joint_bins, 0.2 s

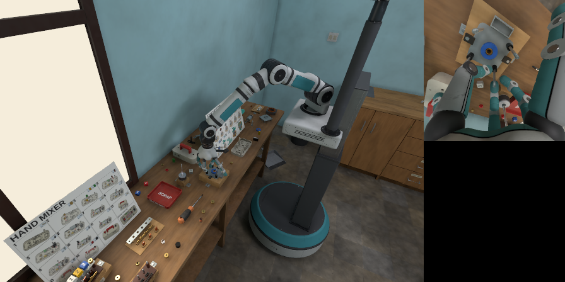R joints -53 58 74 0 47 -15, 452 518 93, 0 0 -100, 38 92 0, 23, tips 0 -20 147, 113 -36 129, 11 16 146, -11 16 147, -112 -36 129. Torso joints 742. Base. Camera -33 1290 958, 41 -69 -60, -85 -52 2

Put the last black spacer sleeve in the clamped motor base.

128 115 132 128 137 128 41 128 127 128 128 128 128 128 129 128 127 129 128 128 128 128 128 128 128 128
